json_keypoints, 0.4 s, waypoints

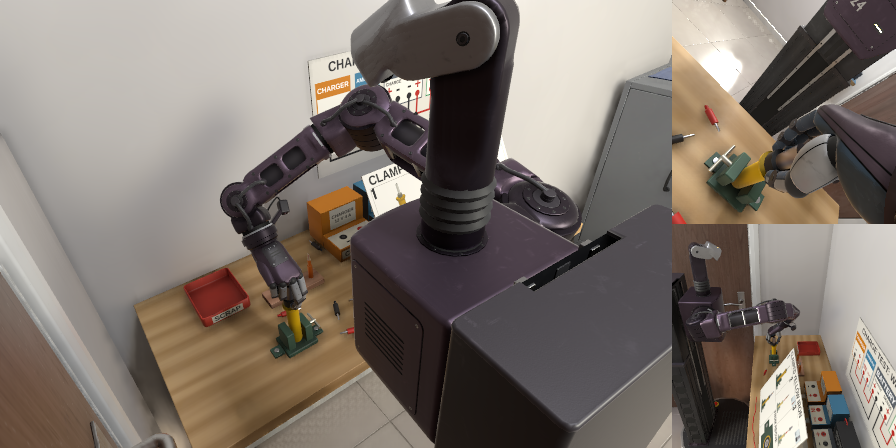R 364 61 125, 0 1 -100, -99 -16 0, 19, tips 12 23 104, 20 54 105, 6 56 105, -9 36 47, -18 35 43. Base. Camera -189 265 697, 71 -40 -58, -52 -85 -6
{"arm": {"points": [364.0, 59.7, 245.1, 383.5, 63.8, 125.2, 344.7, 57.6, 125.1], "thumb": [12.1, 22.9, 104.4], "index": [20.0, 54.0, 104.8], "middle": [5.7, 55.6, 105.4], "ring": [-8.5, 35.9, 47.0], "little": [-18.2, 34.7, 42.8]}, "base": [0.0, 0.0, 0.000]}

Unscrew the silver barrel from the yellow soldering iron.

{"arm": {"points": [364.1, 63.5, 246.0, 372.7, 71.5, 125.9, 355.0, 54.7, 126.0], "thumb": [13.4, 42.7, 97.9], "index": [19.0, 48.0, 102.8], "middle": [5.1, 44.8, 101.3], "ring": [-9.0, 35.3, 47.4], "little": [-17.7, 34.4, 43.2]}, "base": [0.1, 0.1, 0.000]}
